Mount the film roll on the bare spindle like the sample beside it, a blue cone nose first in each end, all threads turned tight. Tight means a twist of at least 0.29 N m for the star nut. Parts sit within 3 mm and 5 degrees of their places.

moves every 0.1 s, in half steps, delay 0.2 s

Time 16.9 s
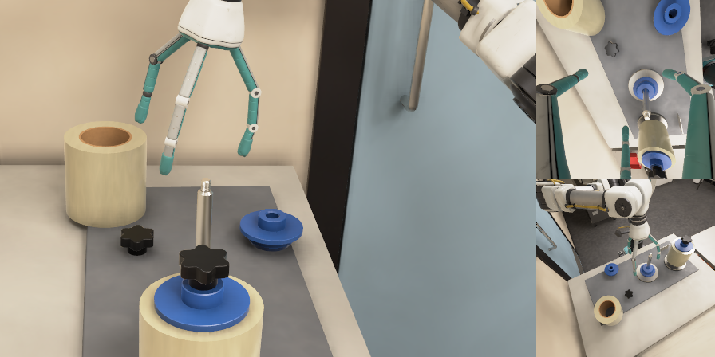C525 R478615519482598498578513438156t500415699i573542699m427542700e545553589

R430520607508452491500
R430520607508452491500
R429518610507452489500e482514491
R427520610507452489500e475508483
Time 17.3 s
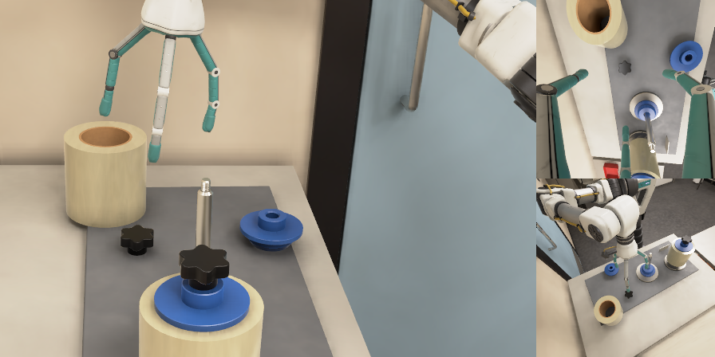C525 R466619537488599498592510461156t500415699i573542699m427542700e545558591

R426520613505454490500
R426524613504456492500
R428528612504460492500
R436534599504468494500
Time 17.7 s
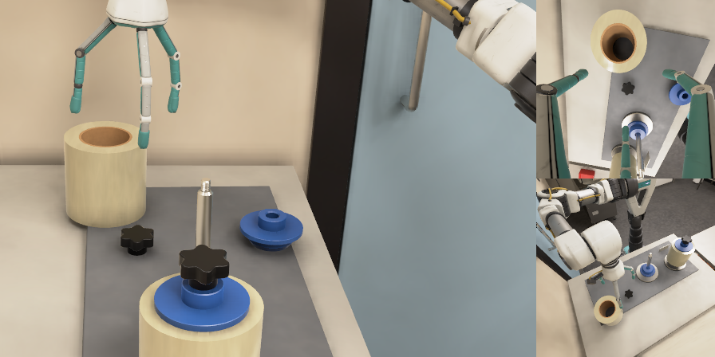C525 R455622555495600499599504486156t500415699i573542699m427542700e542560589

R450538578503474497500
R467536553502482499500
R483528531502490499500
R494518515502494499500
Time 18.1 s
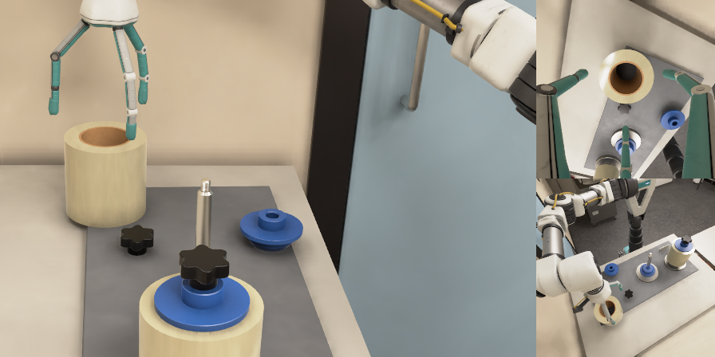C525 R445627569499600499600501502156t500415699i573542699m427542700e535562584

R499510503
hold
hold
hold
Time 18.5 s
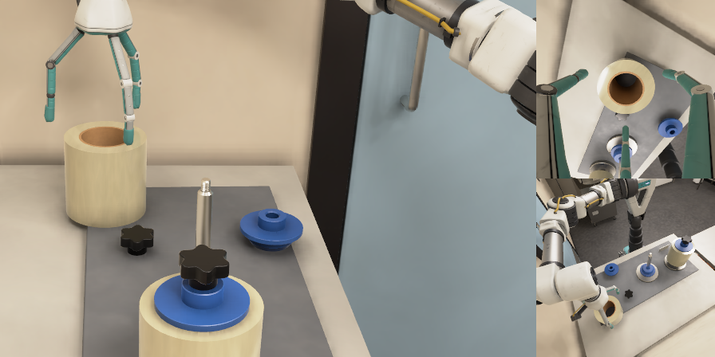C525 R443632573500600500600500507156t500415699i573542699m427542700e533564582

hold
R504510499t500506500i496498500m504498500
R504524499
R504550499m504498500
R503568497t500504501i495497501m504497501
